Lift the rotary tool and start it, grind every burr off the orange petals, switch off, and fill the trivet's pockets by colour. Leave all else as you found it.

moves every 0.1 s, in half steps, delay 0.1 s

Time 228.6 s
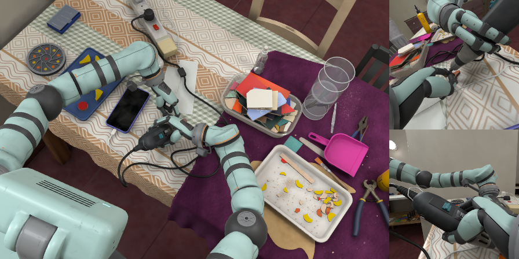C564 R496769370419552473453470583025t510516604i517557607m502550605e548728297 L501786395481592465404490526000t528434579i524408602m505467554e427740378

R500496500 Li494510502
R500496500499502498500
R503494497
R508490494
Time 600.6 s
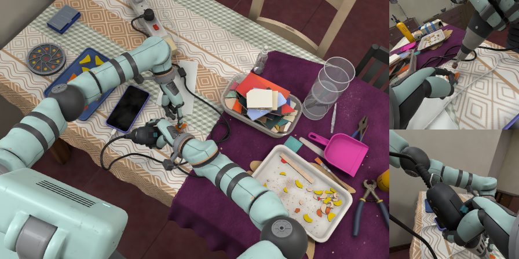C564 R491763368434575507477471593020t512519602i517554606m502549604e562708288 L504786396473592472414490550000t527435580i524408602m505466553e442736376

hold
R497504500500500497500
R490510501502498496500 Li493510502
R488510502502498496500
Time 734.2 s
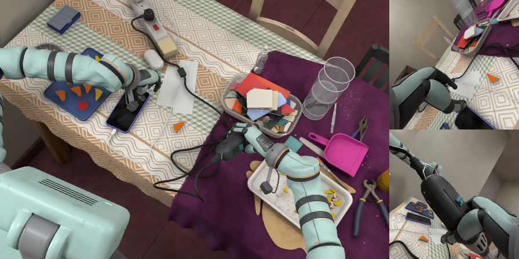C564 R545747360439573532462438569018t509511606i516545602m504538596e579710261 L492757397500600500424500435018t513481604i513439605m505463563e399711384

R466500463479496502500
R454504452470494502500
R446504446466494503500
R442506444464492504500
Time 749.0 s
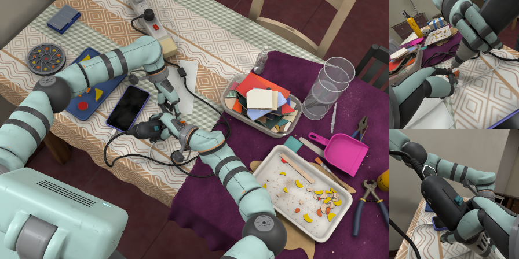C564 R493770376430571502468465588018t509512606i516545602m504538596e556720293 L501786398477592469409490539000t528435579i524408602m505466554e434733380

hold
hold
hold
hold
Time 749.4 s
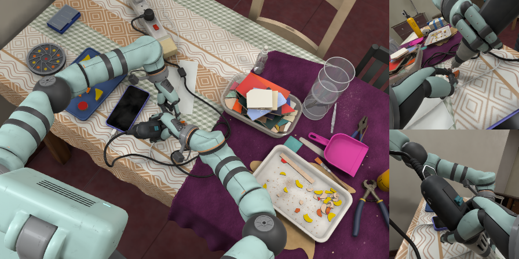C564 R493770376430571502468465588018t509512606i516545602m504538596e556720293 L501786398477592469409490539000t528435579i524408602m505466554e434733380

hold
hold
hold
Li495506502
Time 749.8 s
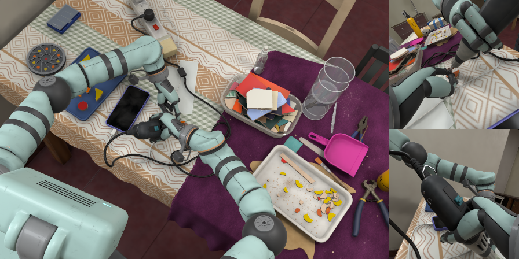C564 R493770376430571502468465588018t509512606i516545602m504538596e556720293 L501786398477592469409490539000t528435579i524408602m505466554e434733380

hold
hold
R502498499
hold
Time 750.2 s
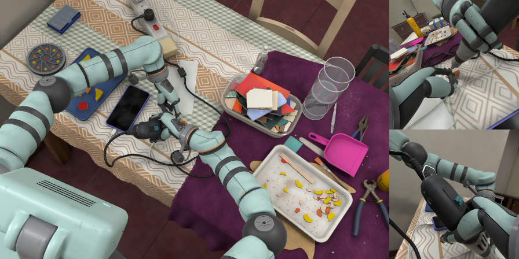C564 R493770376430571502468465588018t509512606i516545602m504538596e556720293 L501786398477592469409490539000t528435579i524408602m505466554e434733380

R500496500
hold
hold
R502496499
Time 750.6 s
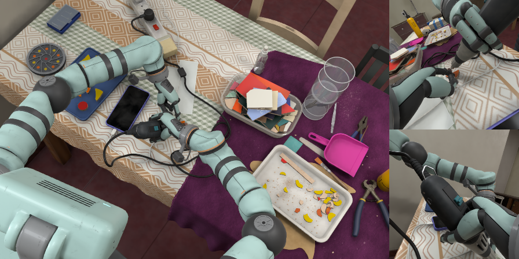C564 R493771376430571502468465588018t510512606i516545602m504538596e555721293 L501786398477592469409490539000t528435579i524408602m505466554e434733380

hold
hold
hold
hold
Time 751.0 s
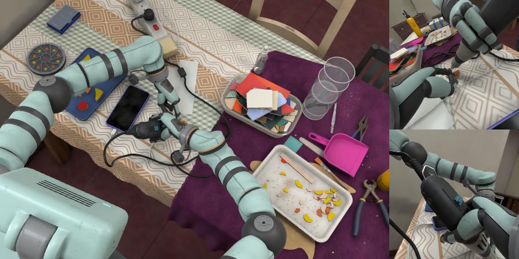C564 R493771376430571502468465588018t510512606i516545602m504538596e555721293 L501786398477592469409490539000t528435579i524408602m505466554e434733380

R503496497
hold
hold
Li494506502
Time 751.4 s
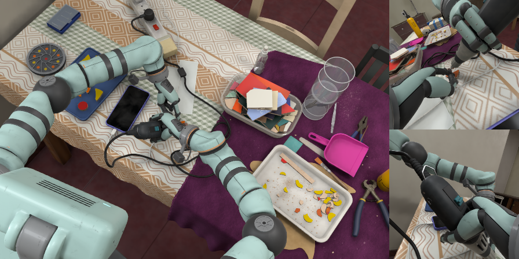C564 R493771376430571502468465588018t509512606i516545602m504538596e556721293 L501786398477592469409490539000t528435579i524408602m505466554e434733380

R500496500500498500500
hold
hold
hold
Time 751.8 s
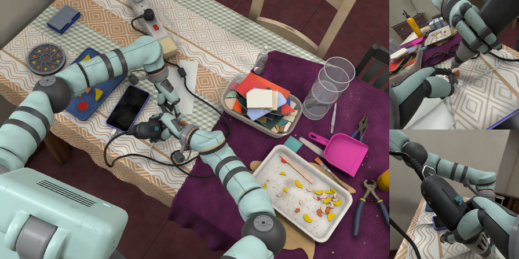C564 R493771376430571502467465588018t510512606i516545602m504538596e555721293 L501786398477592469409490539000t528435579i524407602m505466554e434733380

hold
hold
hold
R502496499
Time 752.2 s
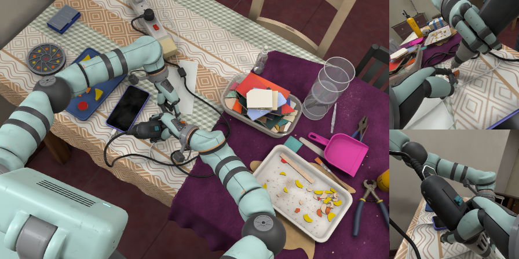C564 R493771376430571502467465588018t510512606i516545602m504538596e555721293 L501786398477592469409490539000t528435579i524407602m505466554e434733380

Li494507502
hold
hold
hold
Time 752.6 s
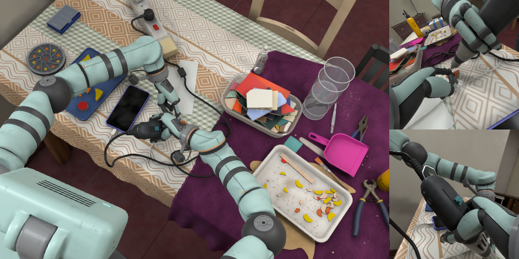C564 R493771376430571502467465588018t510512606i516545602m504538596e555721293 L501786398477592469409490539000t528435579i524407602m505466554e434733380

hold
hold
hold
hold
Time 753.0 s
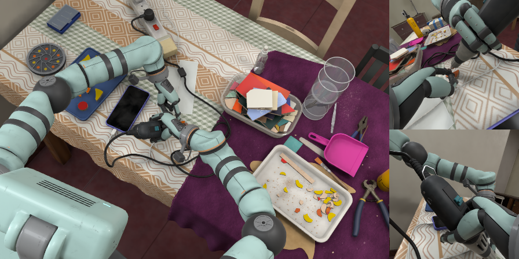C564 R493771376430571502467465588018t510512606i516545602m504538596e555721293 L501786398477592469409490539000t528435579i524407602m505466554e434733380

Li494508502
R502496499
hold
Li494509503
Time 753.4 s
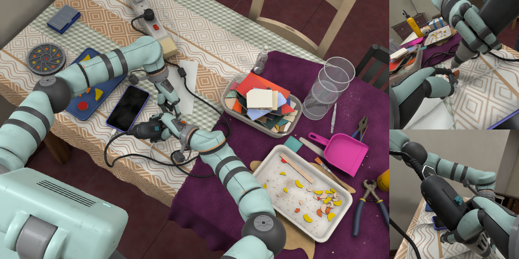C564 R493771376430571502467465588018t510512606i516545602m504538596e555721293 L501786398477592469409490539000t528435579i524407601m505466554e434733380

hold
hold
hold
hold
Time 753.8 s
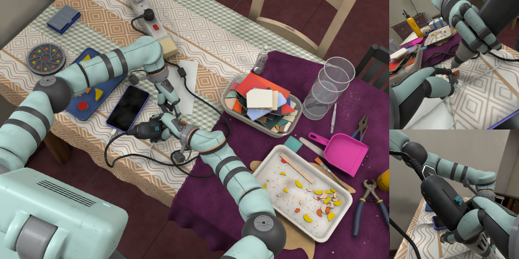C564 R493771376430571502467465588018t510512606i516545602m504538596e555721293 L501786398477592469409490539000t528435579i524407602m505466554e434733380

hold
R501496502
Li494509503
R502496499
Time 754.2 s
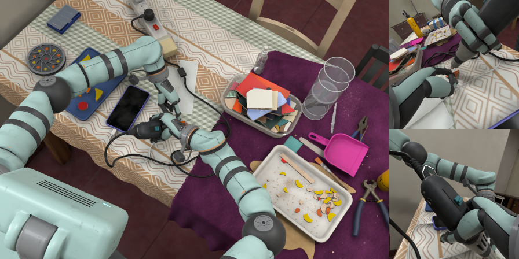C564 R493771376430571502467465588018t510512606i516545602m504538596e555721293 L501786398477592469409490539000t528435579i524407602m505466554e434733380

hold
Li494509503
hold
hold
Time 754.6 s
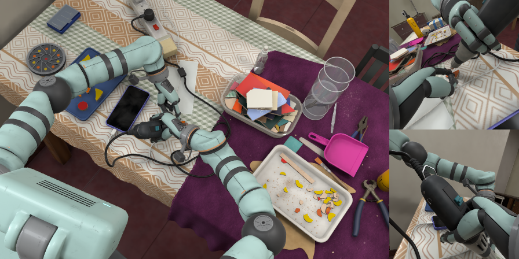C564 R493771376430571502467465588018t510512606i516545602m504538596e555721293 L501786398477592469409490539000t528435579i524408602m505466554e434733380

R501496502
hold
hold
hold
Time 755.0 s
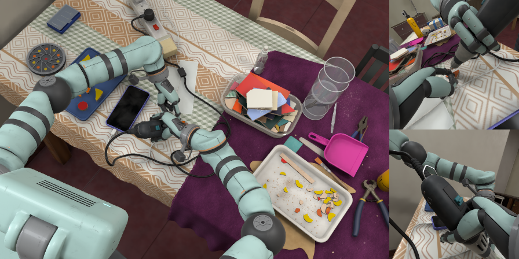C564 R493771376430571502467465588018t510512606i516545602m504538596e555721293 L501786398477592469409490539000t528435579i524408602m505466554e434733380

hold
hold
R503494500
hold
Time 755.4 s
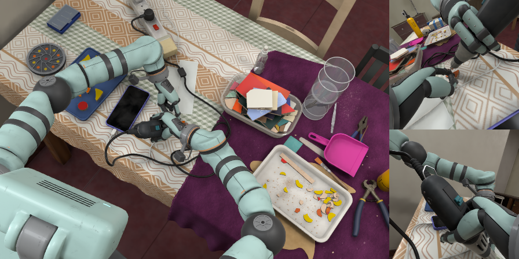C564 R493771376430571502467465588018t510512606i516545602m504538596e555721293 L501786398477592469409490539000t528435579i524408602m505466554e434733380

hold
hold
hold
hold
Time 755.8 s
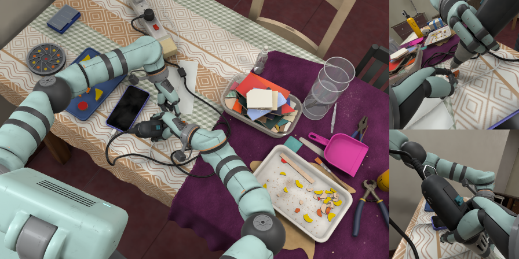C564 R494771377430571502467465588018t510512606i516545602m504538596e555721293 L501786398477592469409490539000t528435579i524408602m505466554e434733380

R500496500501498502500
Li494510503
R500494500500498500500
hold
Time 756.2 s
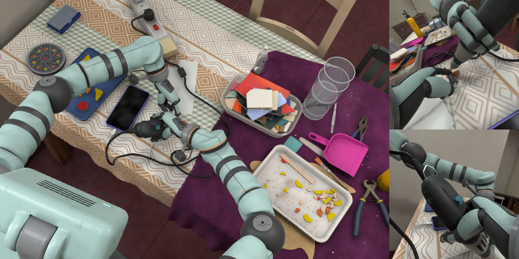C564 R494771377429570502467465588018t510511606i516545602m504538595e555721293 L501786398477592469409490539000t528435579i524408602m505466554e434733380

hold
R501496502
hold
R503494497500494500500
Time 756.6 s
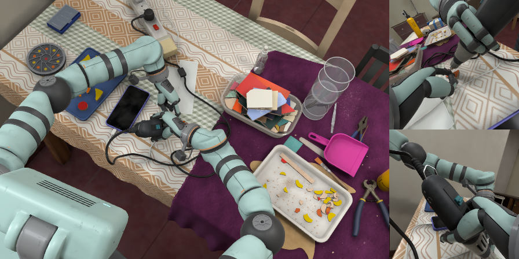C564 R494771377429570502467465588018t510511606i516545602m504538595e555721293 L501786398477592469409490539000t528435579i524408602m505466554e434733380

R505494493500490500500
R505494493502490499500
R505496496502492499500
R505496496500494500500 Li494509503
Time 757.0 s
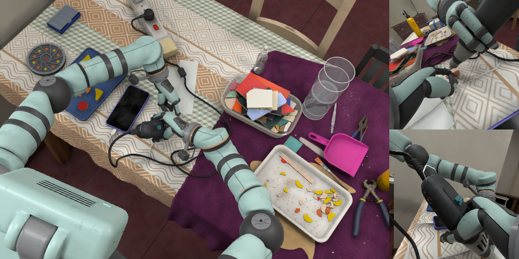C564 R494770376429571498462465586018t510512606i516545602m504538595e554720294 L501786398477592469409490539000t528435579i524408602m505466554e434733380

R503496495500494500500
R505496496500494500500
R505496496500494500500
R503496495500494500500
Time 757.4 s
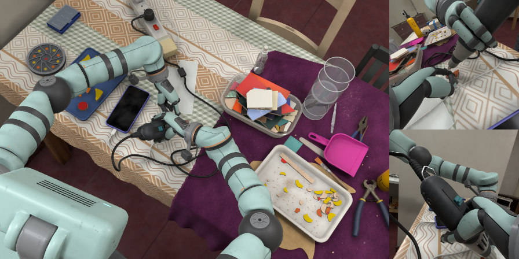C564 R495770375429571495459465584017t509512606i516545602m504538595e553721294 L501786398477592469409490539000t528435579i524407602m505466554e434733380

R503496495500494500500
R505496496500494500500 Li494509502
R505496496500494500500
R503496495500494500500 Li494510503
